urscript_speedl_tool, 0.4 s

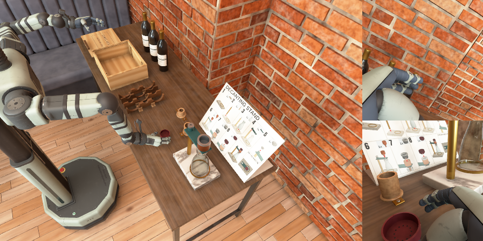R -92 1076 753, 42 60 68, 86 -3 -50, 72, tips 13 -3 105, 20 82 106, 5 82 105, -8 34 55. L -450 691 1198, 81 18 -56, -57 2 -82, 81, tips 13 10 103, 18 -89 104, 3 -89 105, -11 -90 102. Base. Camera 1112, 1 78 63, 100 -1 0

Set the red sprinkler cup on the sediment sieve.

speedl(in_tool([0.001, -0.002, 0.055, 0.00, 0.00, 0.00]), a=5) # right
rq_move(19) # right
set_thumb([0.000, -0.014, -0.004]) # right
set_index([0.000, 0.009, -0.001]) # right
set_middle([0.000, 0.008, 0.000]) # right
set_ring([0.000, 0.000, 0.005]) # right
speedl(in_tool([0.000, 0.000, 0.000, 0.00, 0.00, 0.00]), a=5) # left
rq_move(0) # left
set_thumb([0.000, 0.000, 0.000]) # left
set_index([0.000, 0.000, 0.000]) # left
set_middle([0.000, 0.000, 0.000]) # left
set_ring([0.000, 0.000, 0.000]) # left
set_base([0.000, 0.000, 0.000])
